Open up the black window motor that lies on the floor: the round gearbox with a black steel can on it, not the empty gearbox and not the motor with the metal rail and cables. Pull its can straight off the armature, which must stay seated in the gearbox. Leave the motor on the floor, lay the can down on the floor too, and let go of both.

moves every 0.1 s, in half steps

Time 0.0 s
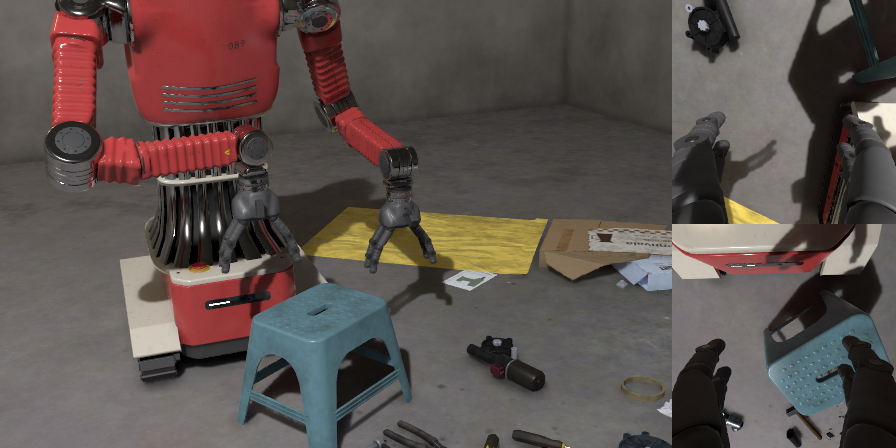C519 R459648632500600500596500529126t518426647i518574647m482574647r482426647e383584602 L535675689500600500404500471126t518574647i518426647m482426647r482574647e501597761

R500498500 L500498500
L512504493500498500500t500496500i500504500m500504500r500496500
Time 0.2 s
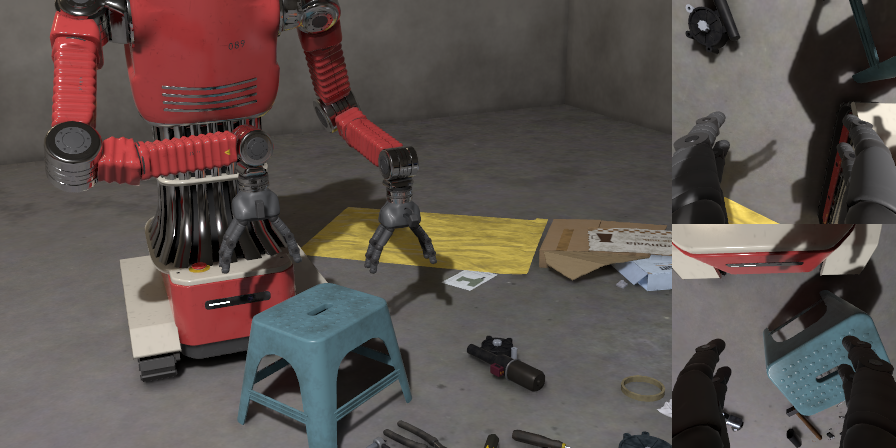C519 R459648632500600500596500529126t518426647i518574647m482574647r482426647e383584602 L535676689500600500404500471126t518574647i518426647m482426647r482574647e501598761

L534514483497494499500t500495500i500505500m500505500r500495500
L558524469495488499500t500495500i500505500m500505500r500495500
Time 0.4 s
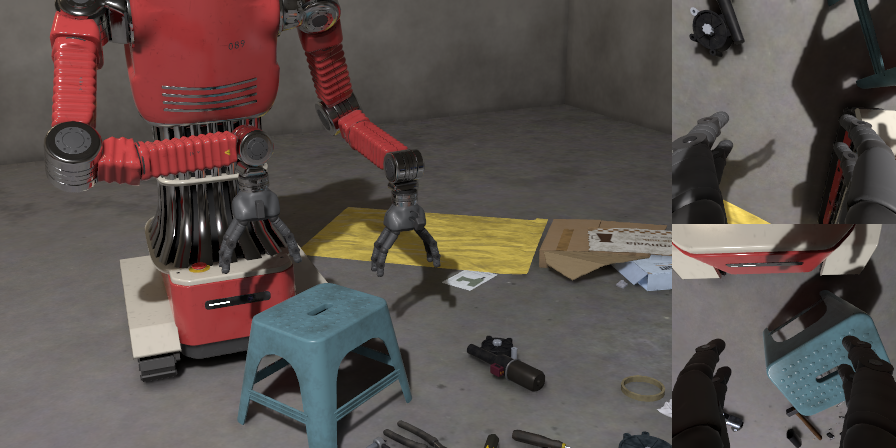C519 R459649632500600500596500529126t518426647i518574647m482574647r482426647e383584602 L539678686500600499405500468123t518570647i518431647m482431647r482569647e502599759

L574534460494484497500t500494502i500510503m500510503r500490503
L584538454494484497500t500480503i500530504m500530504r500470504
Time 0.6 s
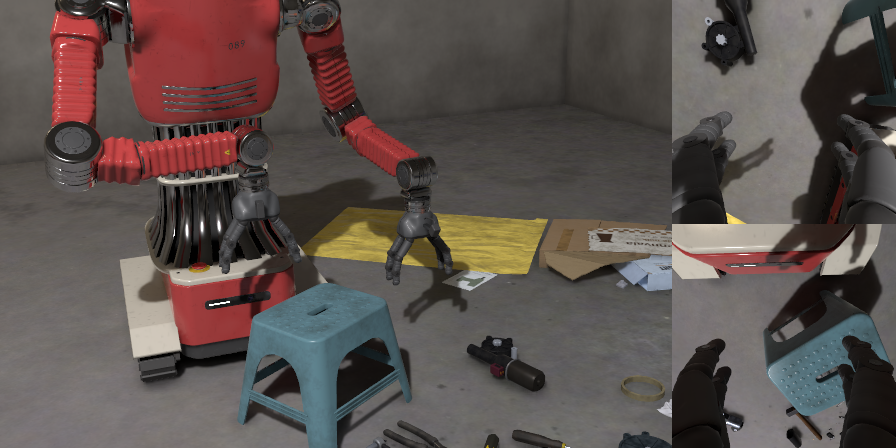C519 R459649632500600500596500529126t518426647i518574647m482574647r482426647e383584602 L547682682501600497407500463113t518565648i518436648m482436648r482564648e505602754

L589540454493482495500t500501500i500502500m500502500r500498500
L591540453493482495500t500493501i500512501m500512501r500488501
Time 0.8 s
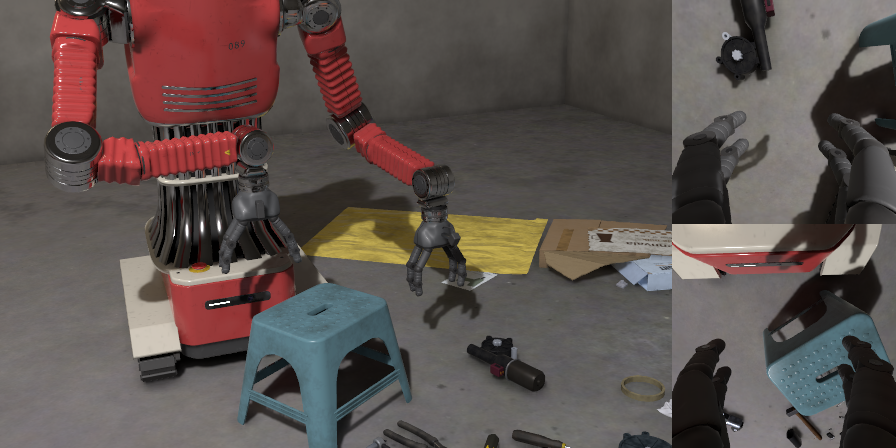C519 R459649632500600500596500529126t518426647i518574647m482574647r482426647e383584602 L557686677503600495410500457100t518561649i518445650m482445650r482555650e510605747

L586542453493482495500t500510497i500483496m500483496r500517496
L588546452493482495500t500507498i500487497m500487497r500513497
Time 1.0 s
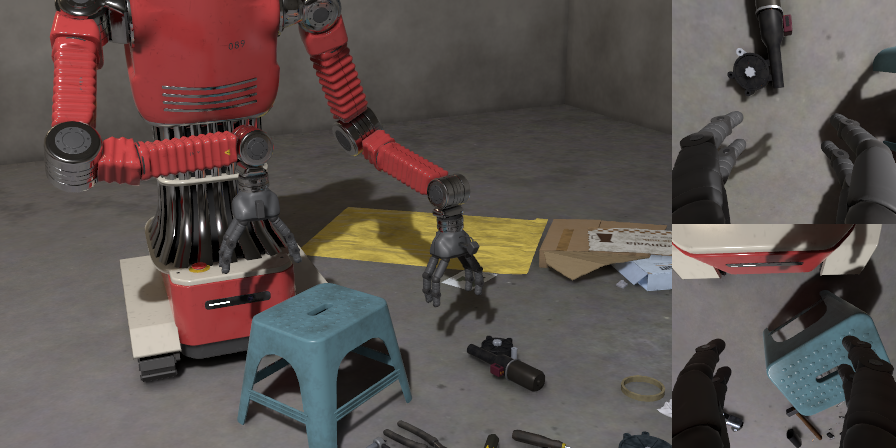C519 R459649632500600500596500529126t518426647i518574647m482574647r482426647e383584602 L566691672504600492413500451106t518563648i518441649m482441649r482559649e513608740

L586548453493482495500
L577546458494484497500
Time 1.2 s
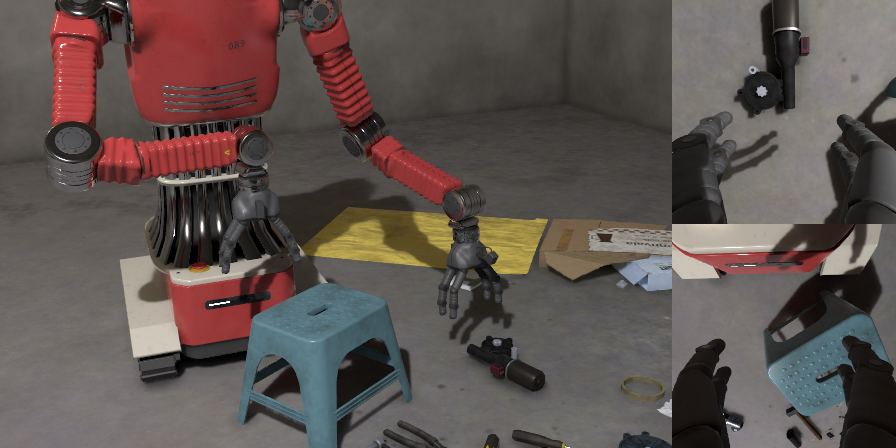C519 R459649632500600500596500529126t518426647i518574647m482574647r482426647e383584602 L575697667506599490416500446119t518568647i518433647m482433647r482567647e518610732

L567548464495486496500
L548548475495490496500
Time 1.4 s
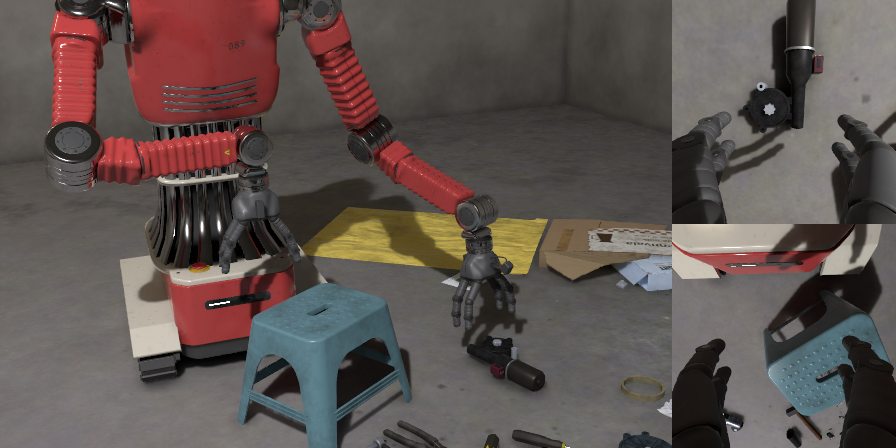C519 R459649632500600500596500529126t518426647i518574647m482574647r482426647e383584602 L580701664507599489418500442120t518568647i518433647m482433647r482567647e522610724

L531546485
L515532494
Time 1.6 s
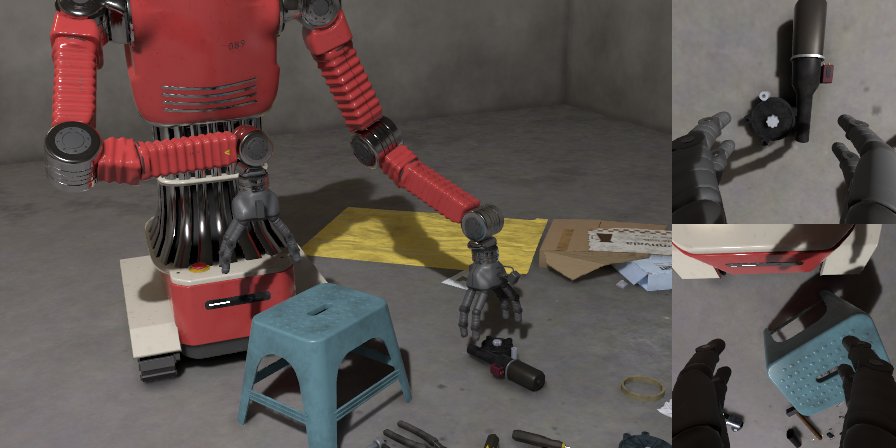C519 R459649632500600500596500529126t518426647i518574647m482574647r482426647e383584602 L583706662508599488419500441120t518568647i518432647m482432647r482568647e524610718

hold
hold
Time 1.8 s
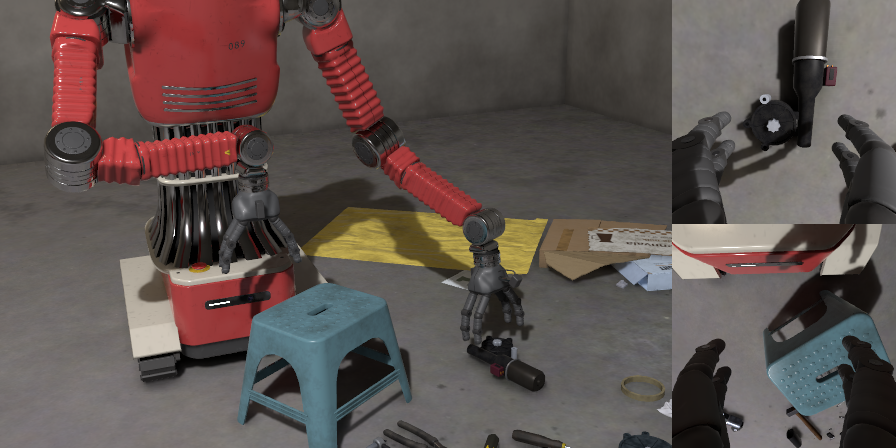C519 R459649632500600500596500529126t518426647i518574647m482574647r482426647e383584602 L584708662508599488419500441120t518568647i518432647m482432647r482568647e525610716

hold
L498498501
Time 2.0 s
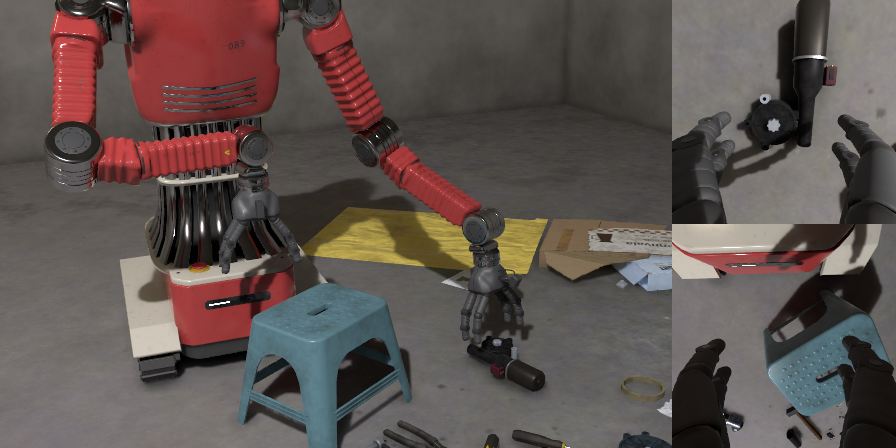C519 R459649632500600500596500529126t518426647i518574647m482574647r482426647e383584602 L584708662508599488419500441120t518568647i518432647m482432647r482568647e525610716

hold
hold
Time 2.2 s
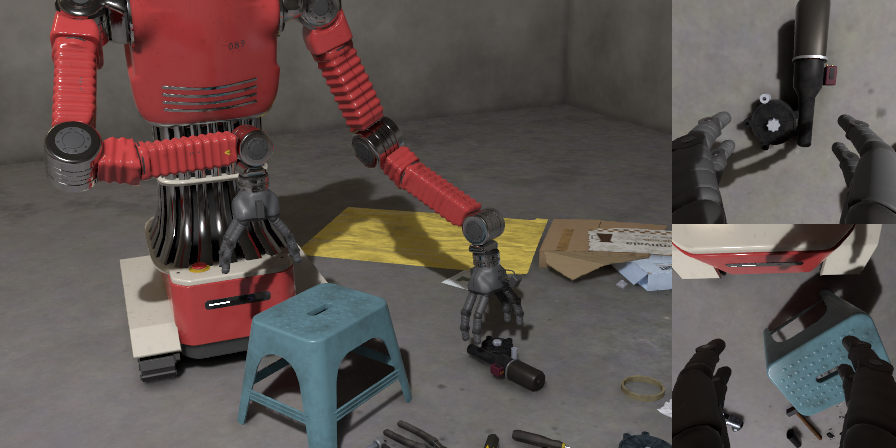C519 R459649632500600500596500529126t518426647i518574647m482574647r482426647e383584602 L584708662508599488419500441120t518568647i518432647m482432647r482568647e525610716

L500496500
hold
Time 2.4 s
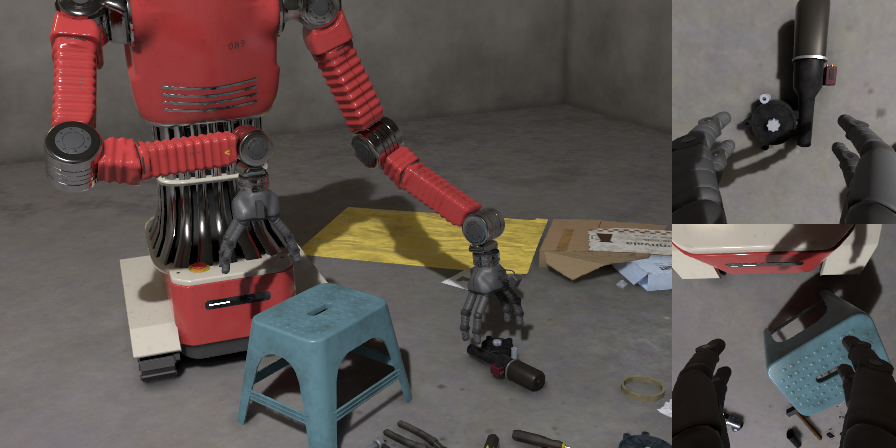C519 R459649632500600500596500529126t518426647i518574647m482574647r482426647e383584602 L584708662508599488419500441120t518568647i518432647m482432647r482568647e525610716

hold
L500500500t500499500
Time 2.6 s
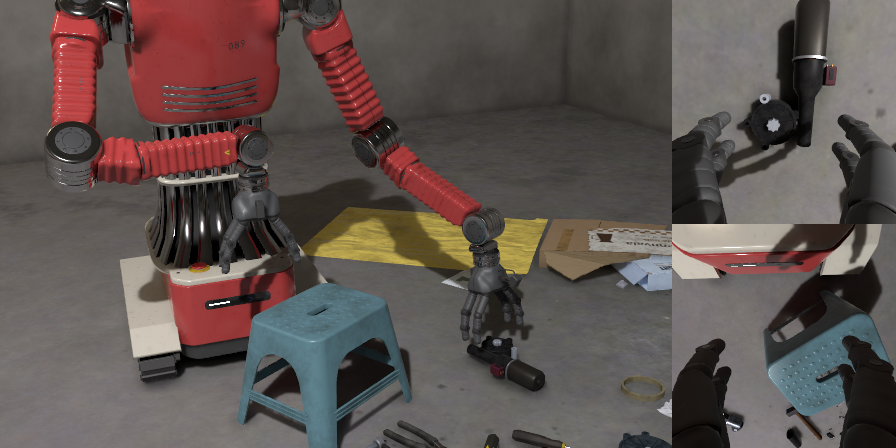C519 R459649632500600500596500529126t518426647i518574647m482574647r482426647e383584602 L584708662508599488419500441120t518568647i518432647m482432647r482568647e525610716

L501518502t500495500i500503500m500503500r500497500
L503538501t500494500i500505500m500505500r500495500
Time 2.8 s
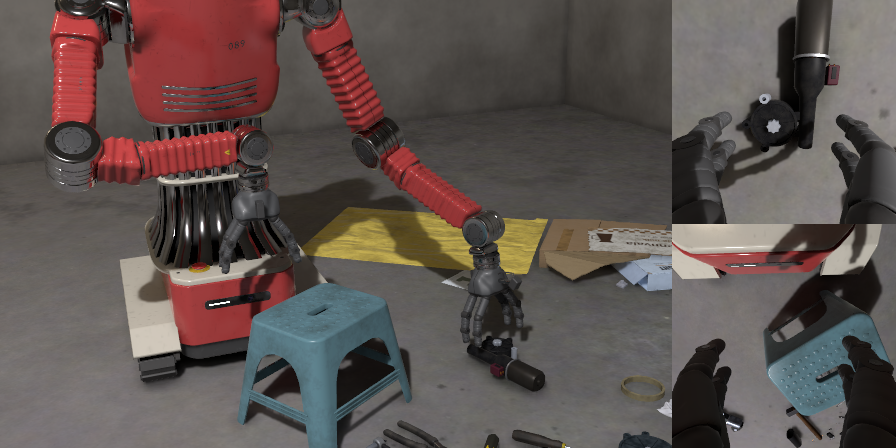C519 R459648632500600500596500529126t518426647i518574647m482574647r482426647e383584602 L584709662508599488419500441117t518566647i518433647m482433647r482567647e525610715

L502548499
L502546499i500504500m500504500r500496500
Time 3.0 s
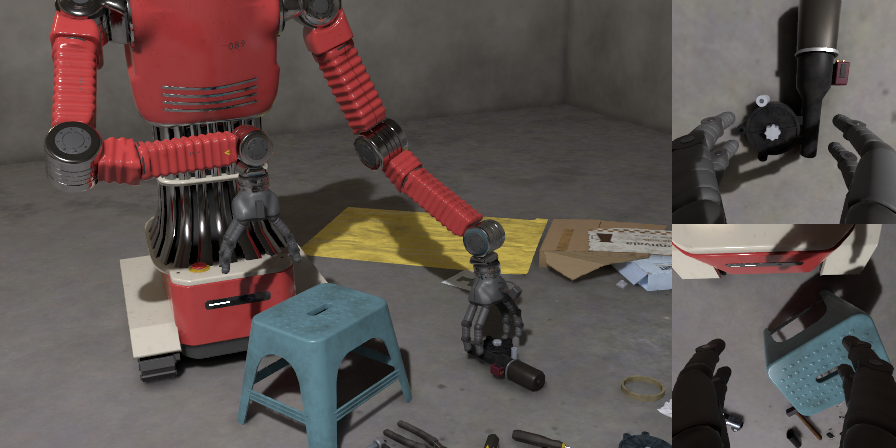C519 R459649632500600500596500529126t518426647i518574647m482574647r482426647e383584602 L584716662508599488419500441109t518562647i518437647m482437647r482563647e526610711

L500536500t500499500i500504500m500504500r500496500
L500526500t500498500i500504500m500504500r500496500
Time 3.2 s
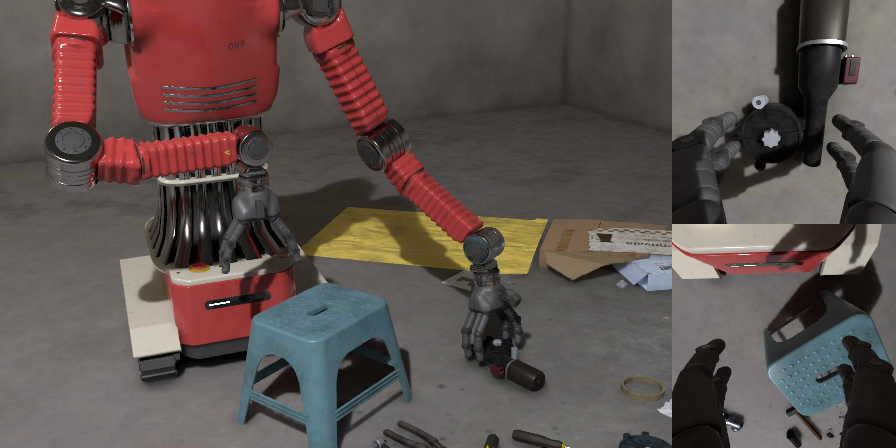C519 R459649632500600500596500529126t518426647i518574647m482574647r482426647e383584602 L584720662508599488419500441106t518561647i518440647m482440647r482560647e527610707

L500512500t500497500i500504500m500504500r500496500
Lt500497500i500504500m500504500r500496500
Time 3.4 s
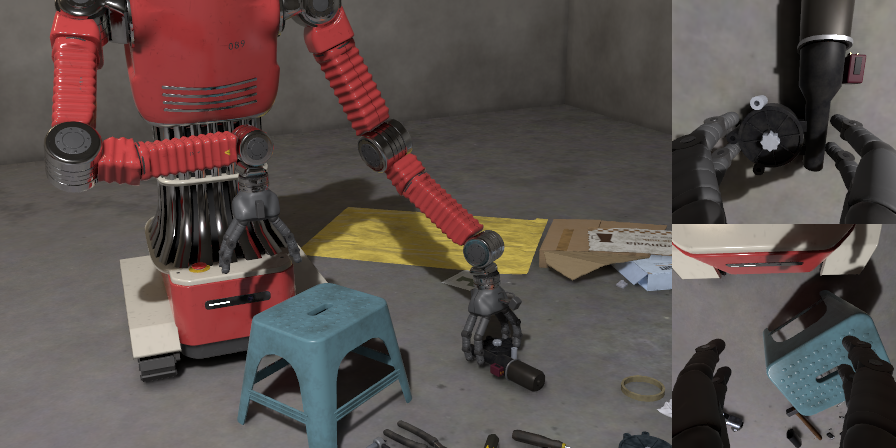C519 R459649632500600500596500529126t518426647i518574647m482574647r482426647e383584602 L584721662508599488419500441101t518559647i518442647m482442647r482558647e528610705

Lt500497500i500504500m500504500r500496500
Lt500497500i500504500m500504500r500496500
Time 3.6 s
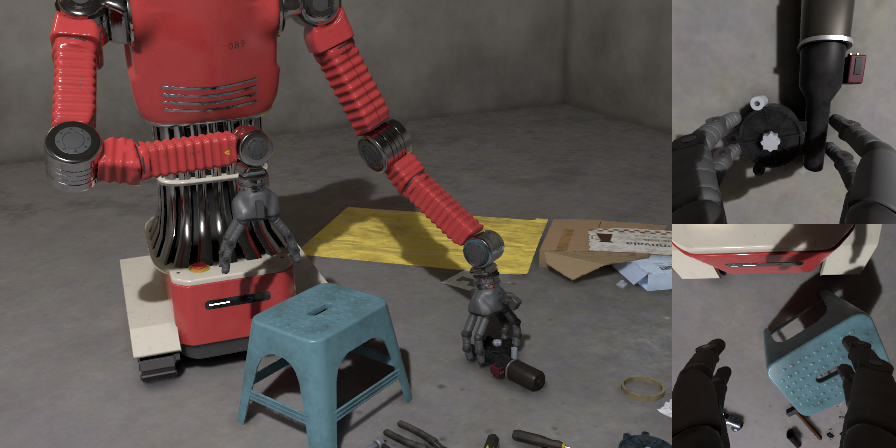C519 R459649632500600500596500529126t518426647i518574647m482574647r482426647e383584602 L584721662508599488419500441097t518558647i518444647m482444647r482556647e528610705

Lt500497500i500505500m500505500r500500499
Lt500497500i500505500m500505500r500501500
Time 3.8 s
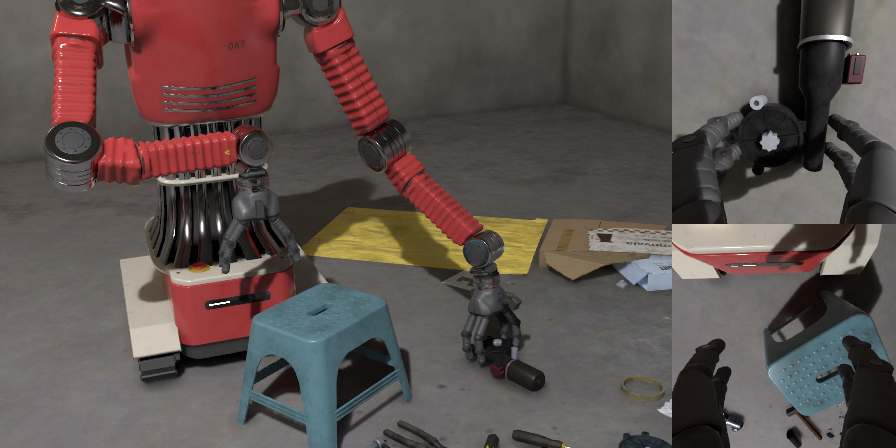C519 R459649632500600500596500529126t518426647i518574647m482574647r482426647e383584602 L584721662508599488419500441094t518557647i518446647m482446647r482555646e528610705

Lt500501500i500505500m500500499
Lt500495500i500508500m500508500r500490501
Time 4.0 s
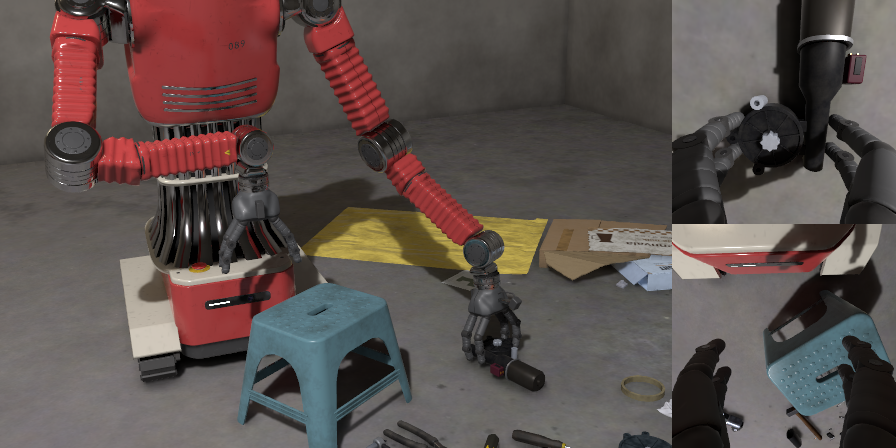C519 R459649632500600500596500529126t518426647i518574647m482574647r482426647e383584602 L584721662508599488419500441093t518557647i518448647m482447646r482557647e528610705

Lt500481500i500526499m500527499r500471499
Lt500468497i500542493m500543493r500455493
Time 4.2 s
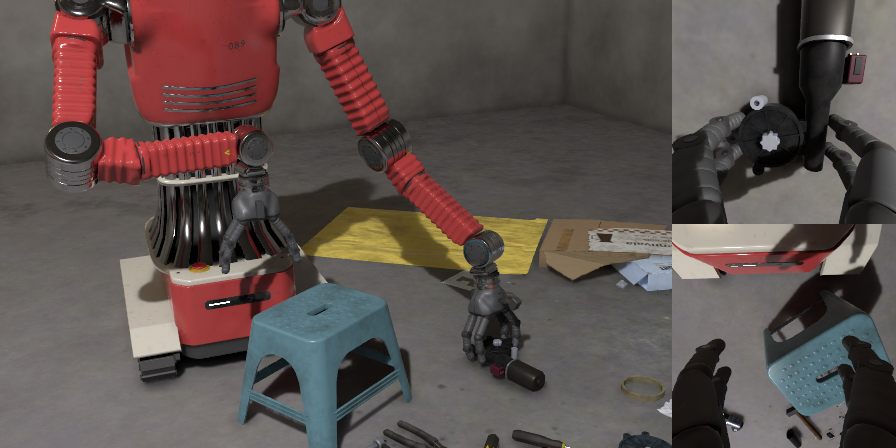C519 R459649632500600500596500529126t518426647i518574647m482574647r482426647e383584602 L584721662508599488419500441089t518555647i518449647m482449646r482553647e528610705

Lt500466496i500547490m500547490r500452491
Lm500547491
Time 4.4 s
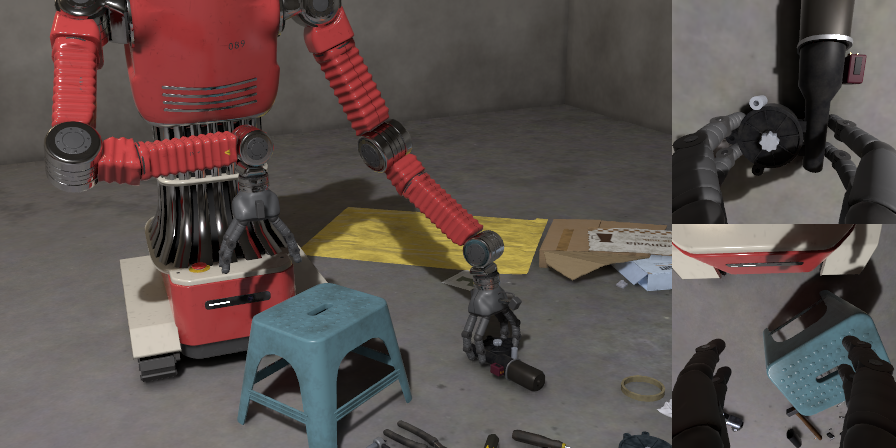C519 R459649632500600500596500529126t518426647i518574647m482574647r482426647e383584602 L584721662509599488419500441088t518554646i518450647m482449646r482552646e528610705

Lt500467497r500455492
hold
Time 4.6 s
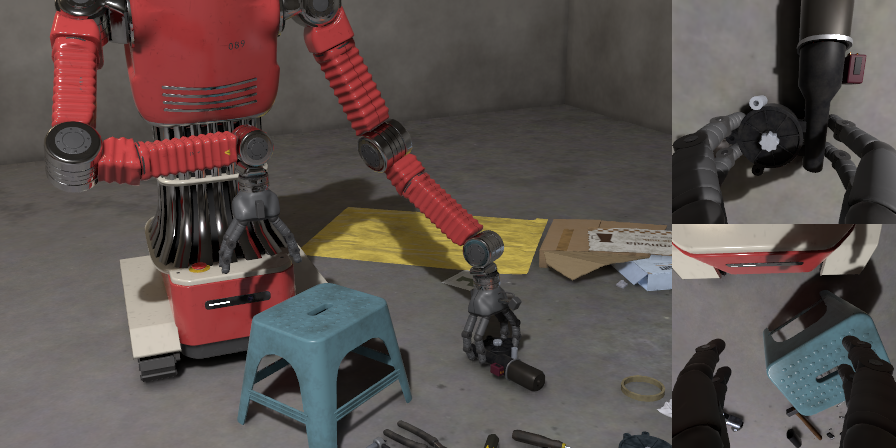C519 R459649632500600500596500529126t518426647i518574647m482574647r482426647e383584602 L584721662509599488419500441088t518554646i518450647m482449646r482552646e528610705

hold
hold
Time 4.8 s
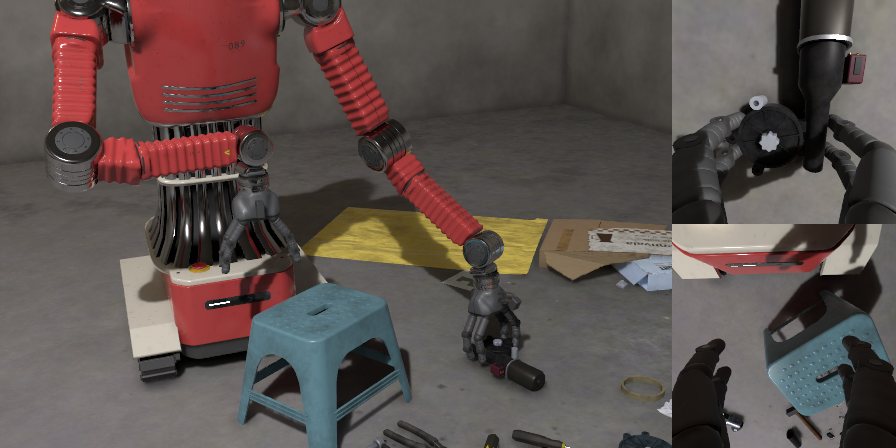C519 R459649632500600500596500529126t518426647i518574647m482574647r482426647e383584602 L584721662509599488419500441088t518554646i518450647m482449646r482552646e528610705

hold
hold
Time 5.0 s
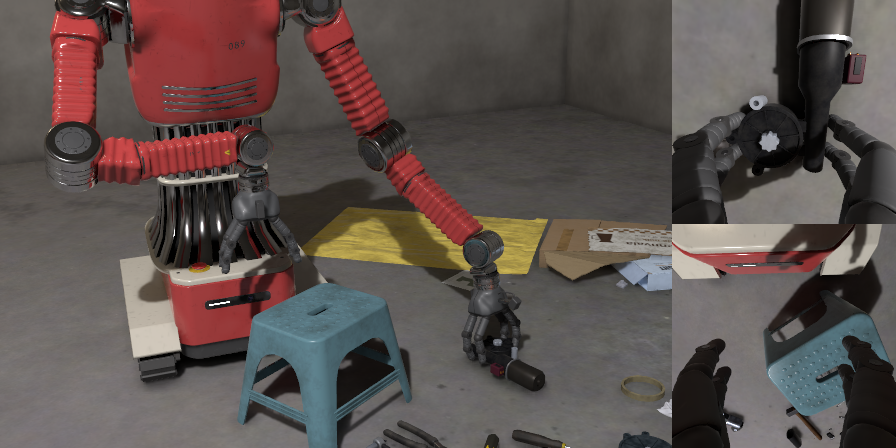C519 R459649632500600500596500529126t518426647i518574647m482574647r482426647e383584602 L584721662509599488419500441088t518554646i518450647m482449646r482552646e528610705

L500494500
hold
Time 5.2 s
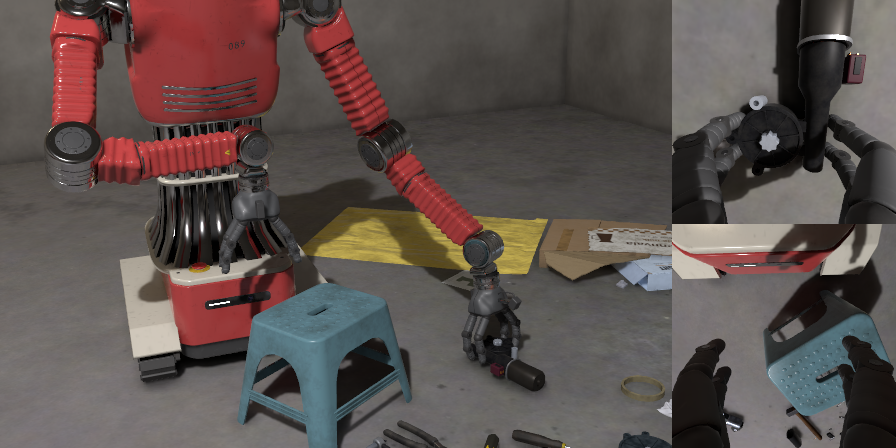C519 R459649632500600500596500529126t518426647i518574647m482574647r482426647e383584602 L584721662509599488419500441088t518554646i518450647m482449646r482552646e528610705

hold
hold
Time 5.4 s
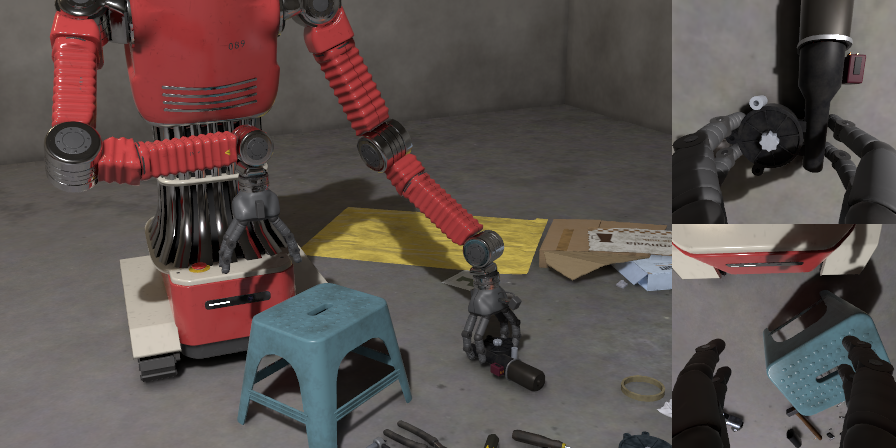C519 R459649632500600500596500529126t518426647i518574647m482574647r482426647e383584602 L584721662509599488419500441088t518554646i518450647m482449646r482552646e528610705

R505492504500490500500t500503500i500497500m500497500r500503500 L497476499
R512488505499480498500t500507500i500493500m500493500r500507500 L495454499500504500500
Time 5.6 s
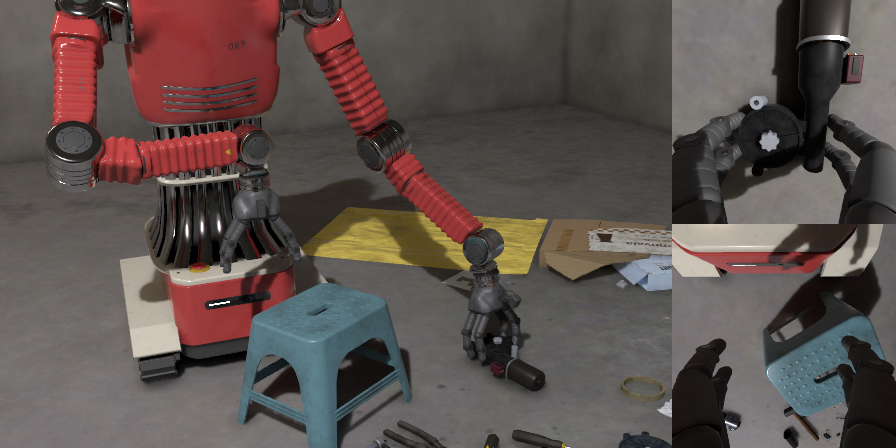C519 R460648632500600500594500533126t518428647i518571647m482571647r482429647e384584602 L584718662509599488419500441088t519554647i518450647m482449646r482550647e527610707

R517486506499470498500t500509500i500491500m500491500r500509500 L493438500500522500500
R519484510499466498500t500510500i500490500m500490500r500510500 L493428500498542501500
